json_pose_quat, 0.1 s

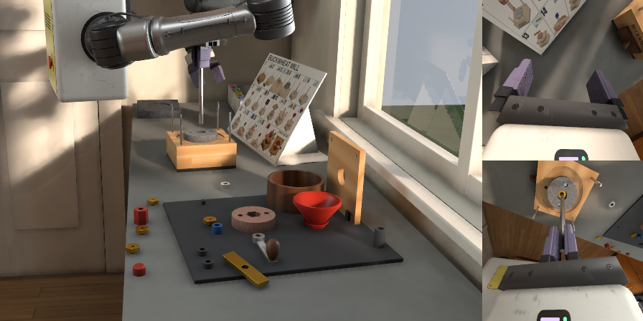R 307 -61 289, 0 -1 -100, 43 -90 0, 10. L 432 243 181, 27 -41 -87, -84 -55 0, 94. Base. Camera -217 -1768 563, 34 89 -30, 94 -35 2
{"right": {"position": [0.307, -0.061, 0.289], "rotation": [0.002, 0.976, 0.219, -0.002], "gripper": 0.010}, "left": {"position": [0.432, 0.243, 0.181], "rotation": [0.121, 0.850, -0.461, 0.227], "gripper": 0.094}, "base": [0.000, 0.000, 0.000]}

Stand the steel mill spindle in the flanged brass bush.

{"right": {"position": [0.307, -0.060, 0.273], "rotation": [0.001, 0.976, 0.219, -0.003], "gripper": 0.000}}
